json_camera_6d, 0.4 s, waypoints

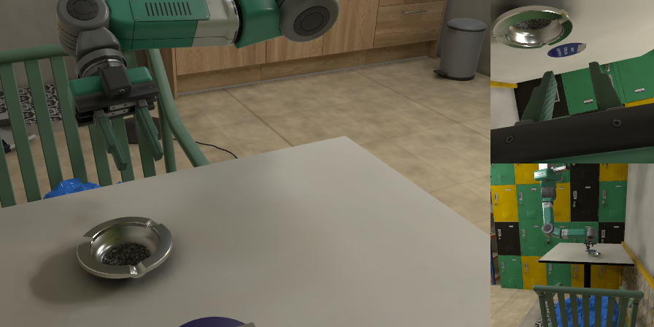R -141 -12 676, 43 85 -31, 85 -27 45, 40. Base. Camera 1184, 1 -87 -49
{"arm": {"position": [-0.141, -0.012, 0.676], "rotation": [-0.297, 0.454, 0.840, 0.855, -0.266, 0.446], "gripper": 0.040}, "base": [0.000, 0.000, 0.000]}

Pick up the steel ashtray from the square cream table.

{"arm": {"position": [-0.142, 0.005, 0.685], "rotation": [-0.296, 0.453, 0.841, 0.855, -0.267, 0.445], "gripper": 0.040}, "base": [0.000, 0.000, 0.000]}
